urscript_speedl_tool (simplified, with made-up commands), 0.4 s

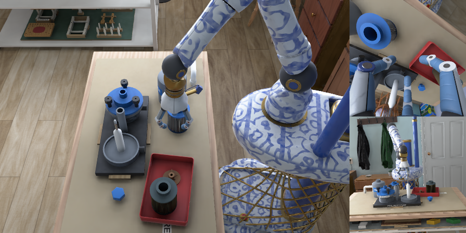R -2 898 691, -1 100 0, -3 0 -100, 58, tips 0 -37 147, 32 18 147, -32 18 146. Base. Camera 1874, 0 78 62, 100 0 0

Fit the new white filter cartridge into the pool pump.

speedl(in_tool([0.021, -0.194, 0.001, 0.00, 0.00, 0.00]), a=5)
rq_move(151)
set_thumb([0.000, 0.000, 0.000])
set_index([0.000, 0.000, 0.000])
set_middle([0.000, 0.000, 0.000])
set_base([0.000, 0.000, 0.000])
